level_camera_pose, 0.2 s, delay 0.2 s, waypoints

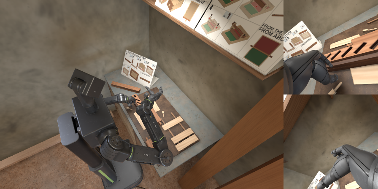R 39 768 668, -15 7 99, 96 26 13, 81, tips 13 -10 103, 18 89 104, 3 90 105, -11 90 102, -24 88 86. L -145 1170 816, 9 99 -9, -59 -2 -81, 14, tips 13 -21 104, 13 -58 105, 6 -36 62, -9 -34 55, -18 -33 50. Base. Camera 1278, -4 78 62, 100 5 0
R510692417485507599596526513081t500500500i500500500m500500500r500500500l500500500 L464793454509599491441498419014t500500500i500500500m500500500r500500500l500500500 B500500500

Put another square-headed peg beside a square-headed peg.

L486786449513597482419500441014t500501500i500499500l501500500
